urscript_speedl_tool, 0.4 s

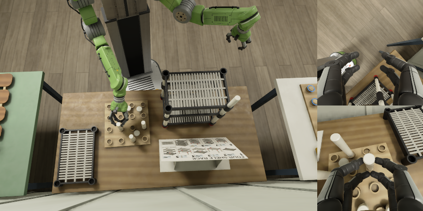R -207 1158 302, -8 76 -65, -99 0 12, 21, tips 18 -20 146, 18 17 146, -18 7 144, -18 -8 144. L 459 950 720, 18 96 20, 74 0 -67, 52, tips 18 34 147, 18 -34 146, -18 -34 146, -18 34 147. Base. Camera 1266, 2 94 33, 100 -2 0

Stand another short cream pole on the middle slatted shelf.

speedl(in_tool([0.081, -0.017, -0.102, 0.04, 0.00, -0.04]), a=5) # right
rq_move(249) # right
set_thumb([0.000, 0.044, -0.026]) # right
set_index([0.000, -0.057, -0.043]) # right
set_middle([0.000, -0.054, -0.039]) # right
set_ring([0.000, 0.053, -0.039]) # right
speedl(in_tool([0.000, 0.000, 0.000, 0.00, 0.00, 0.00]), a=5) # left
rq_move(150) # left
set_thumb([0.000, 0.000, 0.000]) # left
set_index([0.000, 0.000, 0.000]) # left
set_middle([0.000, 0.000, 0.000]) # left
set_ring([0.000, 0.000, 0.000]) # left
set_base([0.000, 0.000, 0.000])
